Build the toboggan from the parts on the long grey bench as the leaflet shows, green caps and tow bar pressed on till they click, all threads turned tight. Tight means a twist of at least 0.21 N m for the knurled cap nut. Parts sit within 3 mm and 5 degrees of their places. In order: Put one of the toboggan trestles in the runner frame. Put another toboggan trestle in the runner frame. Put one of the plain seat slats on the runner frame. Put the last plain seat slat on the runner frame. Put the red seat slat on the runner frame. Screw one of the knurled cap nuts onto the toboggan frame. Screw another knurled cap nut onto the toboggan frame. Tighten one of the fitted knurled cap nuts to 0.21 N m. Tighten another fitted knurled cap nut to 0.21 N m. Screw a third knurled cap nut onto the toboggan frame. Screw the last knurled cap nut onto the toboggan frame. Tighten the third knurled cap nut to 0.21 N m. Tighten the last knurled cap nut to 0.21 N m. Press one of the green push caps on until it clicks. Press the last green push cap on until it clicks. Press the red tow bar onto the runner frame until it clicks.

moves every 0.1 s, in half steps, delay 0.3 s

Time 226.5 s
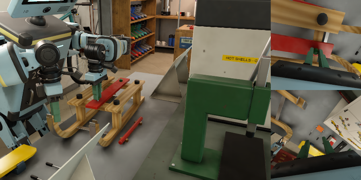C522 R434600429500600499545499411043e364563405 L457617508500600500464500407018e481570580

L500512500
L500516500
L500518500
L498518501
hold
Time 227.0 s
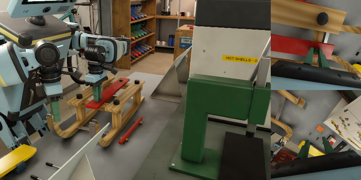C522 R434600429500600499545499411043e364563405 L457618508500600499464500407018e481571580

hold
L500500500
hold
hold
hold
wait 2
